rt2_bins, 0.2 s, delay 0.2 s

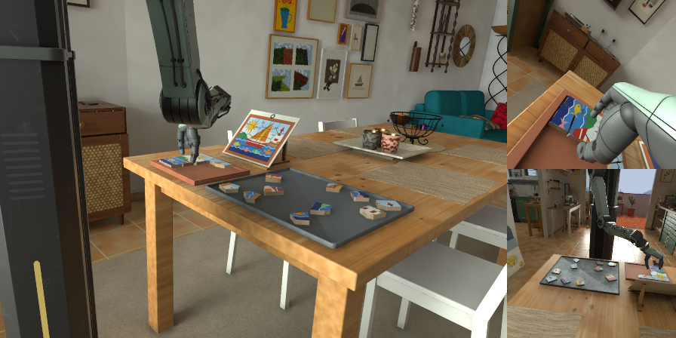R 241 590 49, -4 15 -99, -29 94 15, 37, tips 19 18 148, 19 94 150, 8 53 88, -13 49 78. Base. Camera -23 -691 371, 36 89 -27, 93 -36 5

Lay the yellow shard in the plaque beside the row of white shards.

0 155 103 133 125 128 110 173 128 128 128 128 128 128 128 128 128 128 128 128 128 128 128
